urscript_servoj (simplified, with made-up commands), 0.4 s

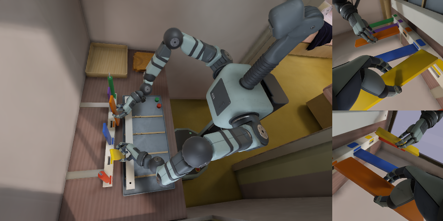R joints 113 7 14 97 -35 36 -121, 626 -41 977, 88 -4 -46, 9 99 8, 39, tips 13 13 104, 20 65 105, 5 65 105, -9 36 47. L joints 112 12 -11 100 -63 35 -120, 600 183 954, 83 9 -55, -23 96 -19, 39, tips 13 -12 105, 20 -64 105, 5 -64 105, -9 -36 47. Torso joints 781. Base. Camera 546 391 1727, -22 -49 -84, -98 11 19
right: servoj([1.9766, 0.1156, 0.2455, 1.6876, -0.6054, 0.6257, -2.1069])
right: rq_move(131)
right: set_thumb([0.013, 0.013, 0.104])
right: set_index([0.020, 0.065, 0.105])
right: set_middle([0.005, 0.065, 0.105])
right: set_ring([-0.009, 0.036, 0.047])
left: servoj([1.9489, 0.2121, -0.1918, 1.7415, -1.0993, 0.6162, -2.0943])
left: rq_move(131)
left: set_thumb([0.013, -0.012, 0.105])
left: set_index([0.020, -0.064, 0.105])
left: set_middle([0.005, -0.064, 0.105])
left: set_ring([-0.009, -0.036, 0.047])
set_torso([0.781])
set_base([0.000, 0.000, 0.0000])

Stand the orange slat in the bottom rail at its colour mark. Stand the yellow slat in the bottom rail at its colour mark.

right: servoj([1.8490, 0.0670, 0.1821, 1.4624, -0.6943, 0.5529, -2.2061])
right: rq_move(178)
right: set_thumb([0.015, 0.041, 0.098])
right: set_index([0.019, 0.050, 0.102])
right: set_middle([0.005, 0.051, 0.101])
left: servoj([1.8349, 0.1712, -0.2317, 1.4206, -1.1189, 0.4991, -2.2056])
left: rq_move(178)
left: set_thumb([0.015, -0.040, 0.098])
left: set_index([0.019, -0.049, 0.102])
left: set_middle([0.005, -0.049, 0.101])
set_base([0.000, 0.000, 0.0001])
